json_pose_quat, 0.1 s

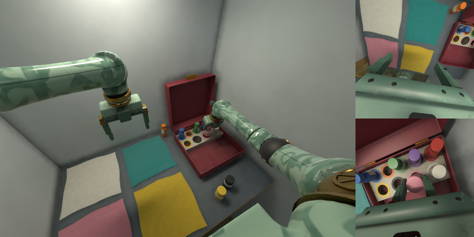R 557 -453 110, 34 -2 -94, -10 -100 -1, 39. L 474 -27 355, 0 0 -100, 0 -100 0, 110. Camera 110 -36 697, 68 -32 -66, -43 -90 0
{"right": {"position": [0.557, -0.453, 0.110], "rotation": [0.004, 0.983, -0.048, 0.175], "gripper": 0.039}, "left": {"position": [0.474, -0.027, 0.355], "rotation": [0.000, -1.000, 0.000, 0.000], "gripper": 0.110}}

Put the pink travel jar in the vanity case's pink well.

{"right": {"position": [0.558, -0.452, 0.108], "gripper": 0.034}}
